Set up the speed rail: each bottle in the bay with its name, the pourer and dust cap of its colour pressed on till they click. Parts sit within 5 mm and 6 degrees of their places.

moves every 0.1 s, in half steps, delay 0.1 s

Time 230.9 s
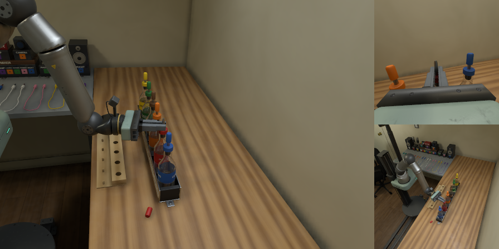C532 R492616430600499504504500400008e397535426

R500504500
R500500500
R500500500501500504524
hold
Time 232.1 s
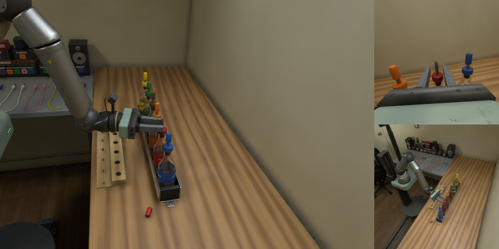C532 R489615430600504504504500400032e394532426

R462496478499508531500
R464500465501514542500
R475510455503516554500
R486518448504518560500
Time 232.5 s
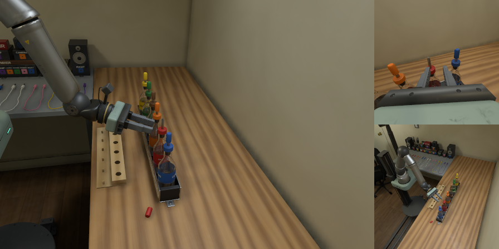C532 R481615424595530496496500400032e381521426

R493522442506520564500
R495524444510522563500
R496524450513526557500
R499524454512530549500e537528577
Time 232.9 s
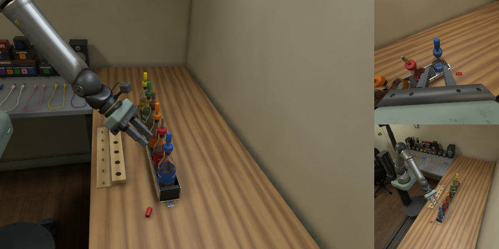C532 R480620411570570486480500402032e373517428

R501522453513538542500
R500524447514548536500
R500524451515554532500
R500526451517558528500
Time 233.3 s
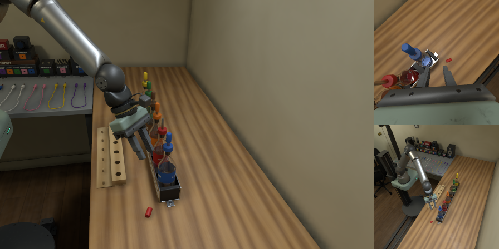C532 R480624401540589477450500413032e383525442

R503528453520558523500
R503530455522558521500
R503532455525558518500
R503534457527558516500
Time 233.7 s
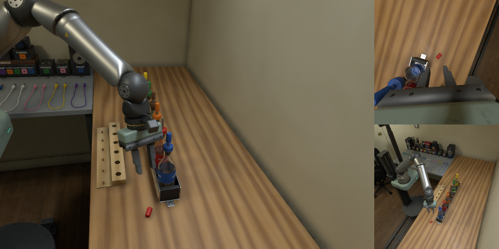C532 R481630390514597480418500443032e397538442

R504536461529558514500
R507540467530556509500
R506546473531554505500
R505548481529550501500
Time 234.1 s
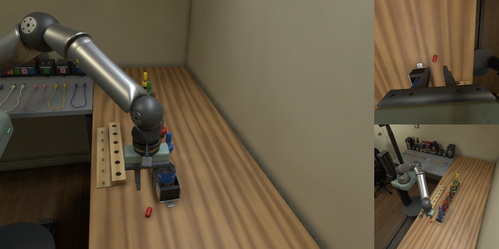C532 R482639382499600500401499484032e409550430

R504544489522540500500
R503540495518530499500
R502530500512518498500
R502520502
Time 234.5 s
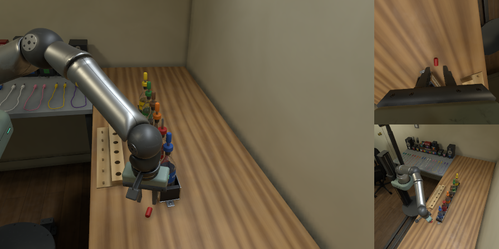C532 R483648380501599516401499512032e413558420

hold
R500502500
hold
hold
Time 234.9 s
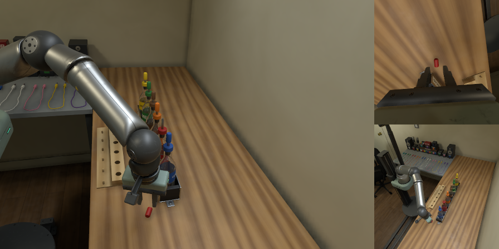C532 R483650380502599517401499513032e414559419

hold
R501512504500502498500
R501526506
R502542510502502500500e509522509
R502550510
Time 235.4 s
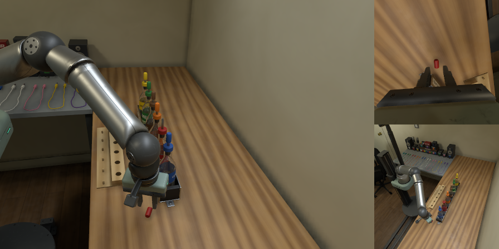C532 R484654381503599517401500515032e414559419

R502548510
R501540506
R501528504
R500516502
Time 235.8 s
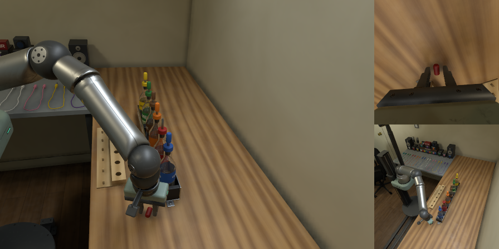C532 R484664383503598518401500515032e416565420

R500506502
hold
R500500500500500500468
hold
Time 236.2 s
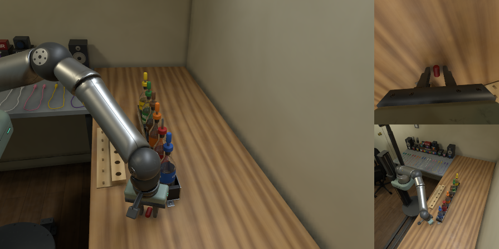C532 R484665383503598518401500515032e417566420

hold
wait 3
R500494500
R500486498498500498500
R499470496495498497500
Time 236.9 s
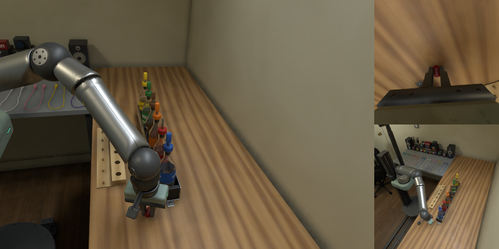C532 R484665383503598518401500515015e417566420

R499454494495494493500
R501434494487488484500
R501420496480482477500
R501412504473476472500
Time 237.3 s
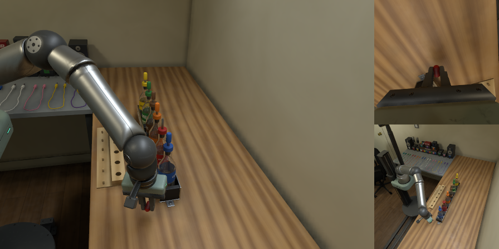C532 R484655382509599512401508510015e413557423

R502414510471472468500
R503420518471468468500
R506426523469468471500
R506432527469470473500
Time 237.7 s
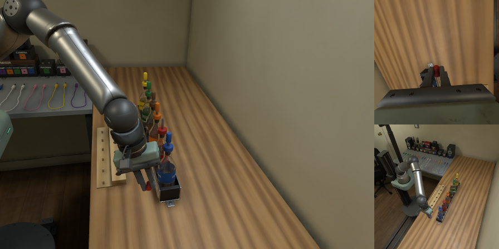C532 R484636384532595496406531485015e400538431

R505438532472470474500e443450521
R505444532472470476500e445456513
R507448533470472476500e445458499
R508450535470472476500
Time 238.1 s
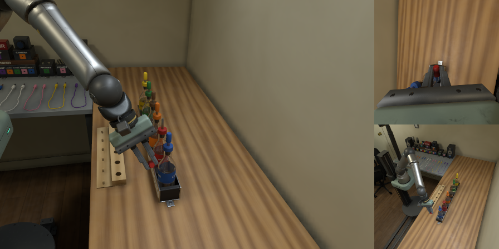C532 R486622391552584486421542456015e386526435

R506452539472470478500
R507454541472472478500
R507456541470472476500
R507456545468472475500
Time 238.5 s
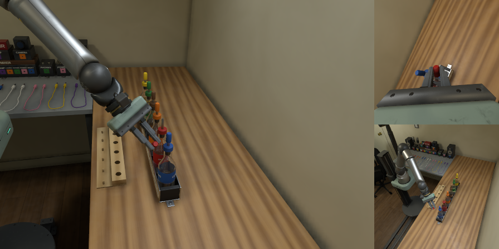C532 R487611399570569482441541431015e375518430

R508454547468470475500
R509456557468470475500
R510462561467470473500
R511468567467468471500
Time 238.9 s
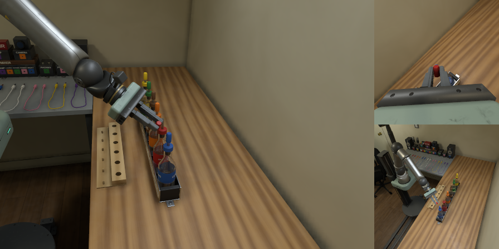C532 R488601410585550484465530411015e369514420

R511476567467468469500
R508496564469470473500
R507514556472474476500
R506526539479482481500
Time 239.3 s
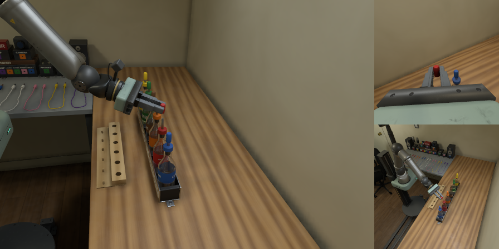C532 R490597424596527496493511401015e371516420

R504532524488488488500
R502526510493494495500
R500518502
hold
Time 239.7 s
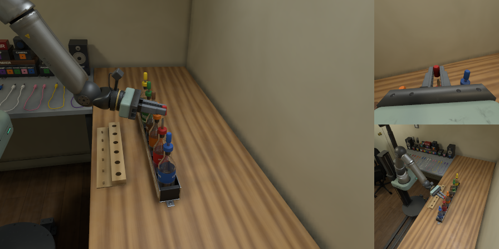C532 R491602430598517503503500400015e379520420

hold
hold
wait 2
R498504498500498500500
R497508496
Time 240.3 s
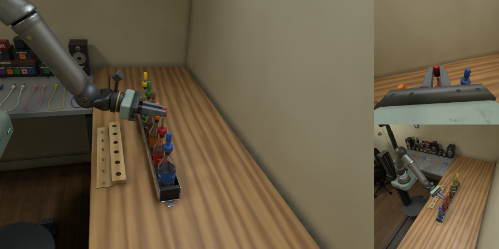C532 R491603430598517503503499400015e380521420

R497514496502500500500
R498520498
R500524500
R500526500
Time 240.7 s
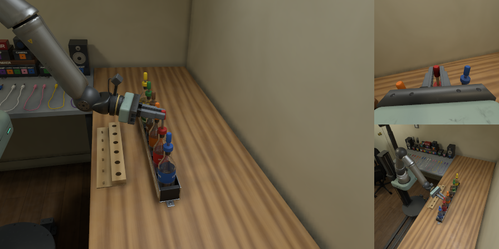C532 R491606430598517504504500400015e382522420

R500524500
R500518500500498500510
hold
hold
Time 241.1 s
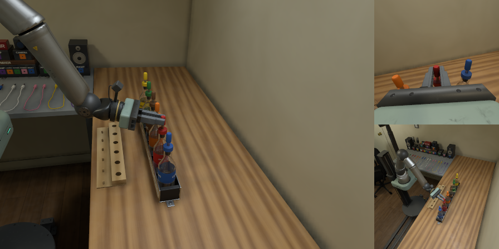C532 R491611430598517504504500400023e385525419

R500500500
hold
R500494500
R500484500
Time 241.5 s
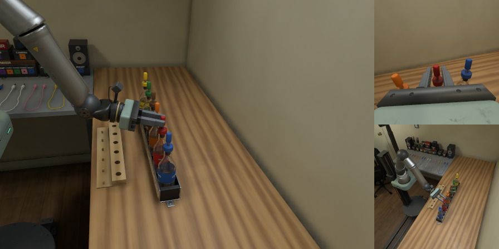C532 R491612430598517505505500400025e386525419

R500476500
R500470500
R500472500
R500482500
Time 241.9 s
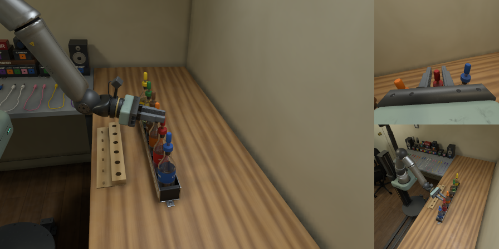C532 R491607430598517505505500400025e382522419

R500492500
R500498500
hold
R500500500500500500475
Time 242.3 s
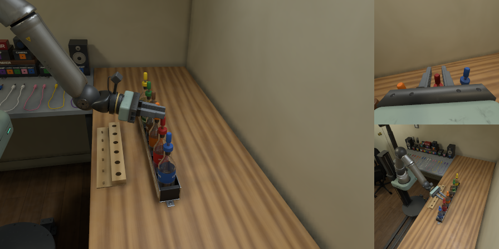C532 R491604430598517505505500400025e380521419

hold
hold
hold
hold
R500506500
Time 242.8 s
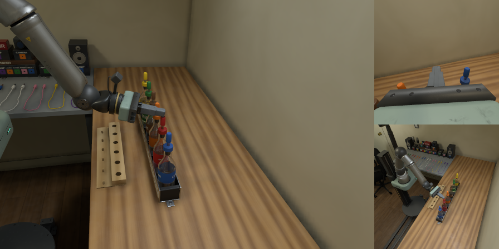C532 R491604430598517505505500400000e380521419

R500512500
R500518500
R500524500
R500530500
